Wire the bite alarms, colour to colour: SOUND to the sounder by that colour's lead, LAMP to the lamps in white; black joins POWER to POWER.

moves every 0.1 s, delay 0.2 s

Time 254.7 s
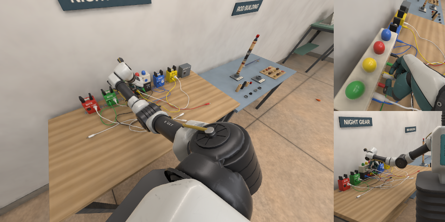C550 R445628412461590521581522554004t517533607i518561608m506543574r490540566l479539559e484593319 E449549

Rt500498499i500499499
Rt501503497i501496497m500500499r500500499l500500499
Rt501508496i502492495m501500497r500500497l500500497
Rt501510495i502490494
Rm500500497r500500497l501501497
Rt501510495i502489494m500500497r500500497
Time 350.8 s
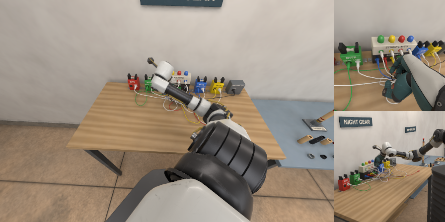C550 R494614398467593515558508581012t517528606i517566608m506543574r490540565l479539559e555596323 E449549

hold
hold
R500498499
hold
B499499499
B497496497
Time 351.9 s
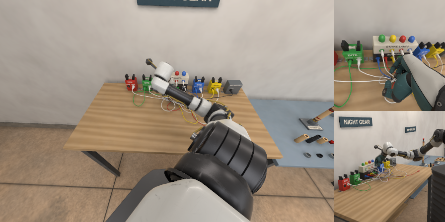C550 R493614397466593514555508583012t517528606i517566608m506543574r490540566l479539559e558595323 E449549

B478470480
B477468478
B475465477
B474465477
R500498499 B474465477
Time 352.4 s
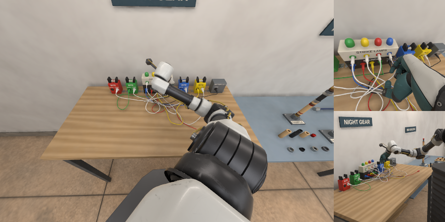C550 R492614396465593514555508583012t517528606i517566608m506543574r490540566l479539559e557595323 E449549

B475467478
B476468479
B479471481
B481473483
B484477485
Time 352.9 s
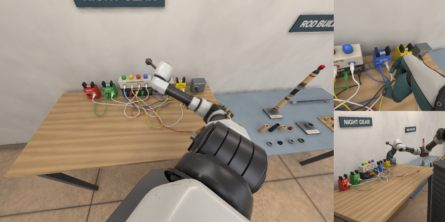C550 R492614396465593513555509583012t517528606i517566608m506543574r490540566l479539559e555596322 E449549

B487482488
B490487491
B494492495
hold
hold
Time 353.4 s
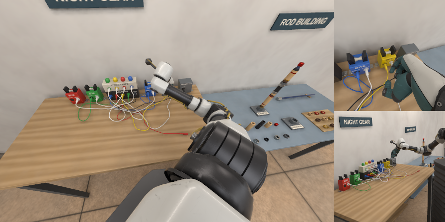C550 R492614396465593513555509583012t517528606i517566608m506543574r490540566l479539559e555596322 E449549

hold
hold
hold
hold
hold
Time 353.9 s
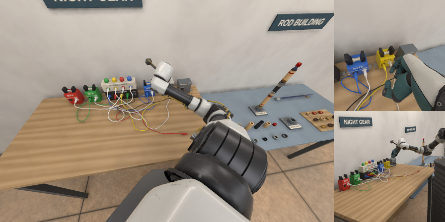C550 R492614396465593514555508583012t517528606i517566608m506543574r490540566l479539559e556596322 E449549

hold
hold
R499502496497496497500
R499506493494491494500
R498510491490482491500
R496511490488474491500
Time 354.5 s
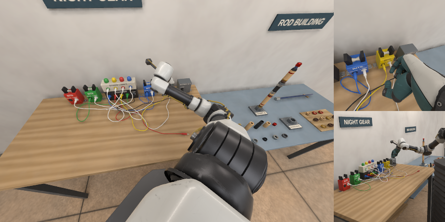C550 R492615396466593512554509584012t517528606i517566608m506543574r490540566l479539559e556596322 E449549

R495511490487468491500
R495510489487467493500
R496508488487466494500
R497507486488465496500
R499507485489465497500
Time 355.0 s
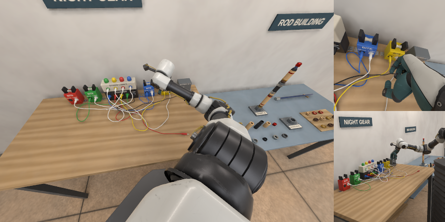C550 R491621390481597483518521596012t517528606i517566608m506543574r490540566l479539559e557592324 E449549

R501507483489464499500
R503506482490464500500
R504505480490464501500
R506505479491464502500
R507505478491464504500
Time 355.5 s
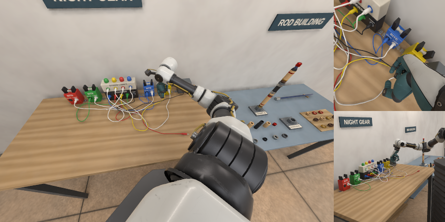C550 R492625383503591460464538585012t517528606i517566608m506543574r490540566l479539559e559587327 E449549

R509505477492464505500
R510505476492463506500
R511504476493464507500
R512504475493464508500
R513504475493464509500
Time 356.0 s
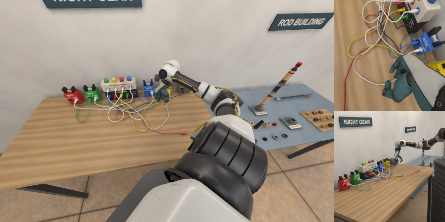C550 R496628372524586455422544544012t517528606i517566608m506543574r490540566l479539559e562582328 E449549

R514503475493464509500
R515504474494465510500
R516504473494465510500
R517504473494465511500
R516505473493465511500
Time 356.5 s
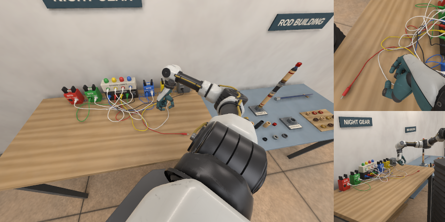C550 R503630361536586463407533487012t517528606i517566608m506543574r490540566l479539559e565579328 E449549

R517505473494465511500
R517506472494465511500
R519507472494464510500
R519509471493464509500
R519512471494467507500
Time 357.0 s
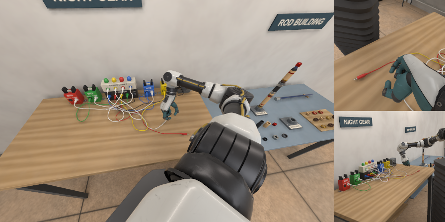C550 R511634349537590477426514435012t517528606i517566608m506543574r490540566l479539559e568576327 E449549

R517515471495471505500
R513516476497480502500
R508515481498489500500
R504509489
R501503495500499500500
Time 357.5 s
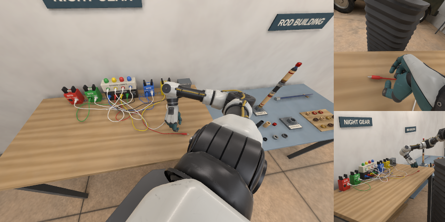C550 R520640336537592487467500406012t517528606i517566608m506543574r490540566l479539559e570580323 E449549

hold
hold
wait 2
R499499500
hold
R499499500
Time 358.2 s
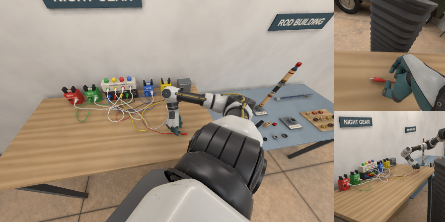C550 R521643334537592488470500405012t517528606i517566608m506543574r490540566l479539559e571582322 E449549

hold
hold
hold
R505503498
R511509496500501500500
R515517495
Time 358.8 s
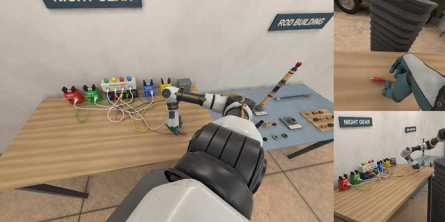C550 R521643334537592488470500405012t517528606i517566608m506543574r490540566l479539559e571582322 E449549

R516522495500502500500
R511521496
R507516498
R502509498
R500503499
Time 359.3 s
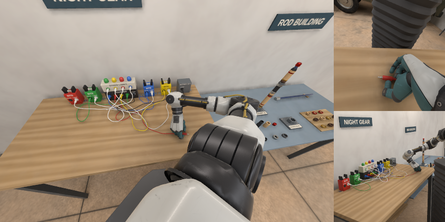C550 R527652332537592487468500405012t517528606i517566608m506543574r490540566l479539559e574581320 E449549

hold
Rt500504500i500495500
hold
hold
Rt500503501i501495501
hold
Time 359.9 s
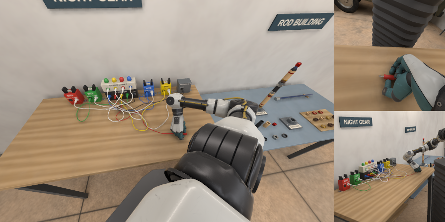C550 R528654332537592487468500405008t518531606i518562607m506543574r490540566l479539559e574584319 E449549

Ri501495500
Rt500499500i500499500
Rt500505497i501494496m500500499r500500499l500500499
Rt501512494i502489493m500500497r500500497l501500497
Rt502516491i503485490
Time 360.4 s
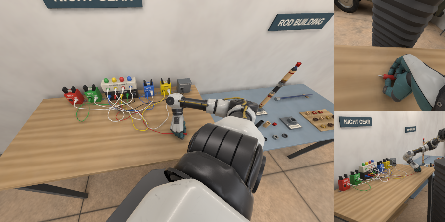C550 R528654333537592487468500405003t518533606i519558608m506543574r490540566l479539559e574584319 E449549

Rt501515492i502487492m500500497r500500497l501501497
Rt501517491i502485492m500500497r500500497
Rt500512494i502489495m500500497l500500498
Rt500513494i502488494m500500497r500500497l500500498
Rt501515492i503487492m500500497l500500498
